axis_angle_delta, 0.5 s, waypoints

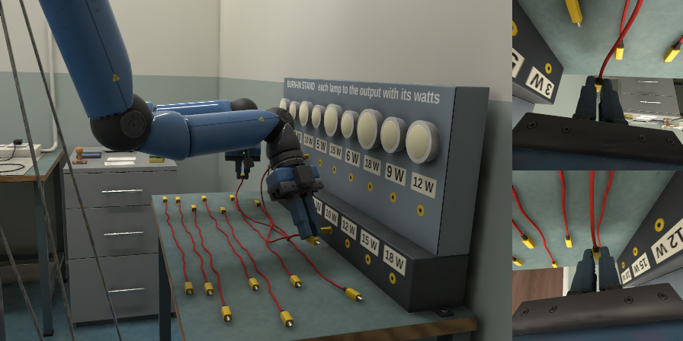R 513 -186 75, 15 -57 -81, 97 25 0, 11. L 507 309 80, 15 57 -81, -97 26 0, 11. Base. Camera 186 -963 361, 27 94 -20, 96 -27 3

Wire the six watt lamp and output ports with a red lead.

right position: -0.8 4.7 5.6; rotation: 0.00 0.00 1.00 33.1; gripper: 0.0
left position: -2.1 -7.4 4.0; rotation: 0.00 0.00 -1.00 32.9; gripper: 0.0
base: 0.0 0.0 0.0
